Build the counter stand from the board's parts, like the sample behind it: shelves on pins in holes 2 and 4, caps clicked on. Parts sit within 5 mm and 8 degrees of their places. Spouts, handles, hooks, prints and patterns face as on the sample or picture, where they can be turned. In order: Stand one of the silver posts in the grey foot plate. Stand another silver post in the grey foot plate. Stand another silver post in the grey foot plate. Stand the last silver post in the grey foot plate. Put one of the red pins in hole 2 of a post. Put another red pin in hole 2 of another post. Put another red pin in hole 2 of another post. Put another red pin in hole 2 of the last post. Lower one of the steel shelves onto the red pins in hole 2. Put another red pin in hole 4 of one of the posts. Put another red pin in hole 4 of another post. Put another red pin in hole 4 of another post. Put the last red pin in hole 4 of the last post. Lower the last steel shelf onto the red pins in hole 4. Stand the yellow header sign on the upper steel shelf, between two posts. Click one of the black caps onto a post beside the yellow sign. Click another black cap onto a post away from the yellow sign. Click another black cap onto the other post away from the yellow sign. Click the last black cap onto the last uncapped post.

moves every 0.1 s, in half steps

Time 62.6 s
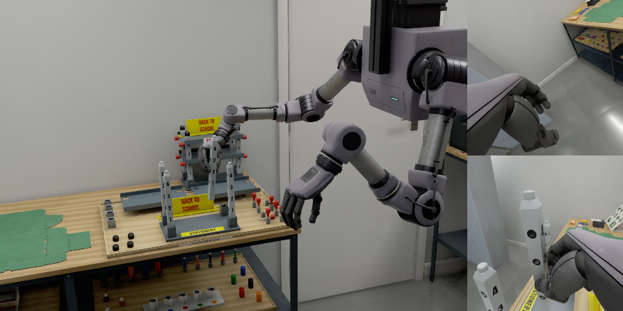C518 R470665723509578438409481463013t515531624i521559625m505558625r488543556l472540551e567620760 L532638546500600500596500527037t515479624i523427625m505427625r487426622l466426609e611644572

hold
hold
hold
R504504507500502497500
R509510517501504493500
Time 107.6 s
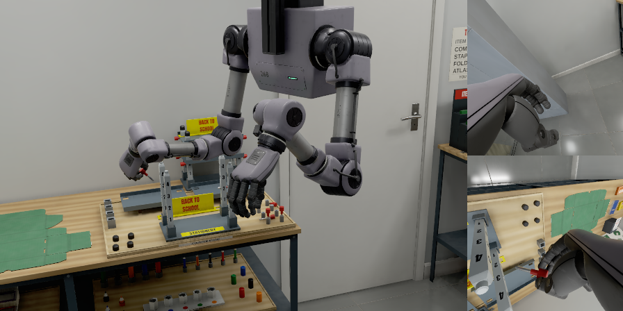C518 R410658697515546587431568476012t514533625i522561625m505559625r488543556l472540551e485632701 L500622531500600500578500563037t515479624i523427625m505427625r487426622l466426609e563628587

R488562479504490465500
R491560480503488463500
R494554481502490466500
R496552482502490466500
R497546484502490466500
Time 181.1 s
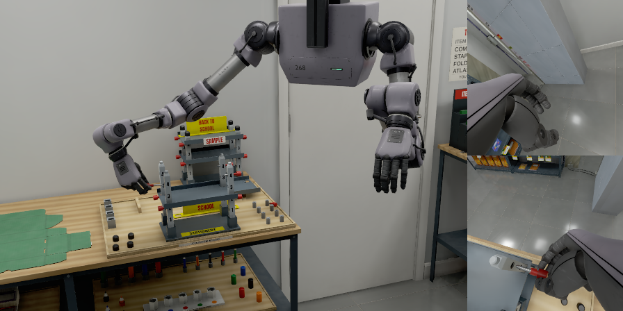C518 R415666688538574556526550417013t515533624i522561625m505560624r488543556l472540550e455605722 L584622559500600500547500588037t515479624i523427625m505427625r487426622l466426609e621628634

R508500504
R510500504
R512500504
R510500504
R508500504500500498500
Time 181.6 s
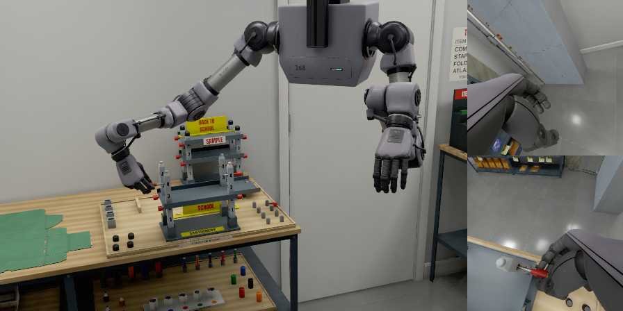C518 R418666689539573556526550417013t515533624i522561625m505560624r488543556l472540550e456606726 L584622559500600500547500588037t515479624i523427625m505427625r487426622l466426609e621628634

hold
hold
hold
R502500500t500510497i500498500m500495498
R506502500502498498500
R514502502502498496500
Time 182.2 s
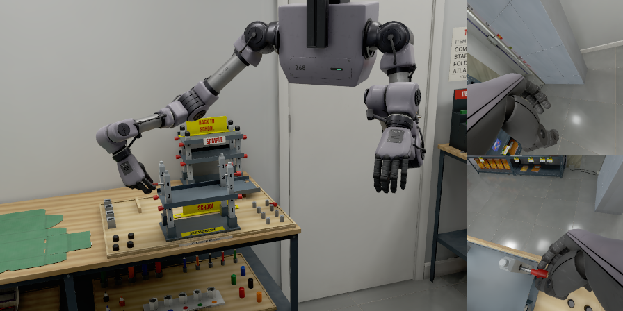C518 R419666689540572557527550418013t515533624i522562625m505560624r488543556l472540550e456606726 L584622559500600500547500588037t515479624i523427625m505427625r487426622l466426609e621628634

R518502504500498494500
R518502508
R516502506
R512500504
R508500502t501507498m500495498
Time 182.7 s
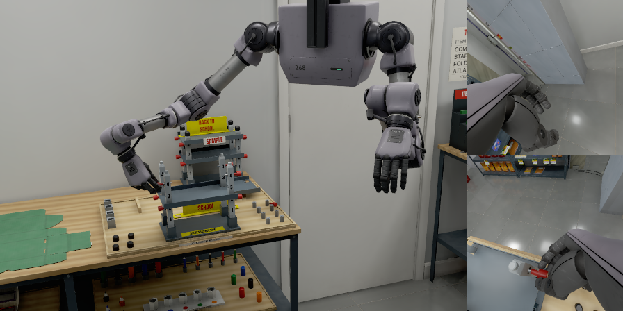C518 R423666691541571557529549418013t514533624i522562625m505560624r488543556l472540550e457607730 L584622559500600500547500588037t515479624i523427625m505427625r487426622l466426609e621628634

Rt500502500i500499500m500498500
R504500502t500499500i500501500m500501500
hold
Ri500502500
Rt500499500m500501500
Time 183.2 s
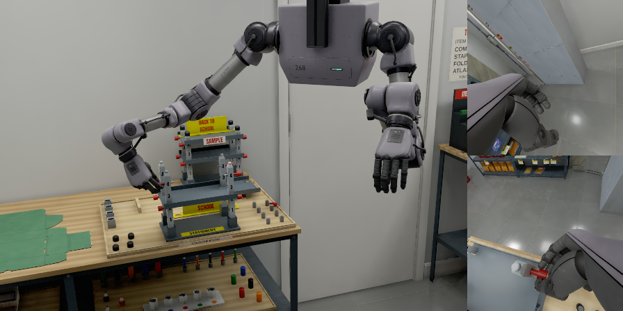C518 R424666691541571557529549418016t514532624i522563625m505562625r488543556l472540550e457607731 L584622559500600500547500588037t515479624i523427625m505427625r487426622l466426609e621628634

Rt500497500i500503500m500503500
Rt500495500i500504500m500505500
Ri500503500m500503500r500499502l500499502
Rt500499500i500501500m500501500r500499505l501498505
R498496496t501497500i500502500m500503501r500499505l501497506
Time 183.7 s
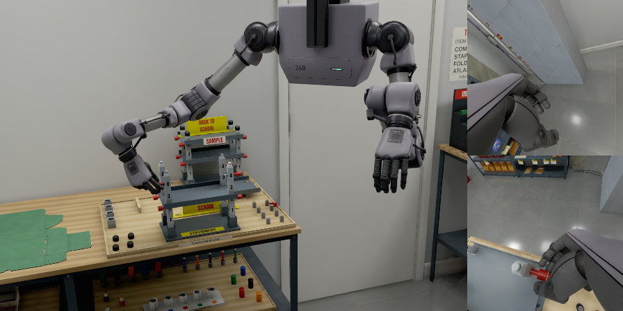C518 R424666691541571557529549418025t514527624i522567626m505566625r488542557l472540551e457607731 L584622559500600500547500588037t515479624i523427625m505427625r487426622l466426609e621628634

R496490492i500502500r500499506l500498505
R490482484i500502500r500499505l500500504
R488474480500498500500t500499500m500501500r500499504
R496462482500494500500l500500502
R510454486498490502500
